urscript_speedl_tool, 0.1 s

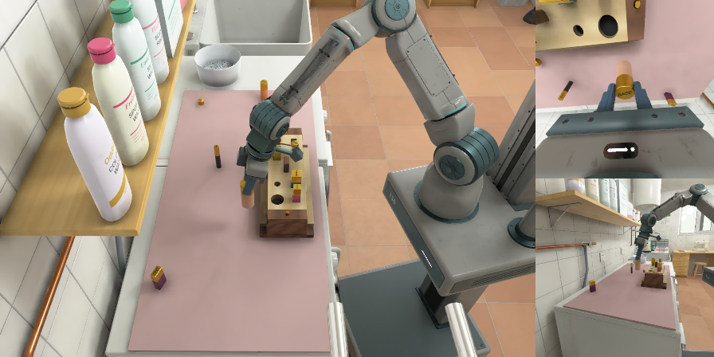R -58 853 739, -26 96 1, -1 0 -100, 33. Base. Camera 1038, -1 75 66, 100 1 0

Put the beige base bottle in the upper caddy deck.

speedl(in_tool([0.163, -0.048, -0.094, 0.03, -0.03, 0.08]), a=5)
rq_move(194)
set_base([0.000, 0.000, 0.00])
